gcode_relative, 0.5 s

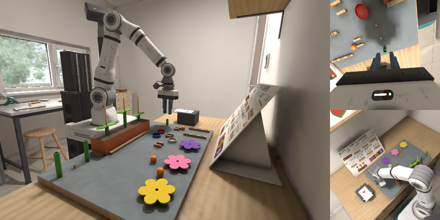R 432 93 95, 0 0 -100, -96 27 0, 26. Camera 748 -665 281, -39 90 -21, 91 40 2

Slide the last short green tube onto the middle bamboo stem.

G91 G1 X0.8 Y0.4 Z-4.9
